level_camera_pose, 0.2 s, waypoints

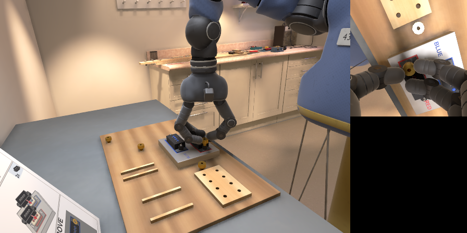R 60 265 510, 0 100 0, -100 0 4, 5, tips 0 -17 158, 15 16 160, -15 6 157. Camera 319, -2 36 93, 100 6 0
R515566377500600500400500504005t500500500i500500500m500500500

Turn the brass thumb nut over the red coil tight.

R515566377500600500410500544000t500509495i500491496m500498499
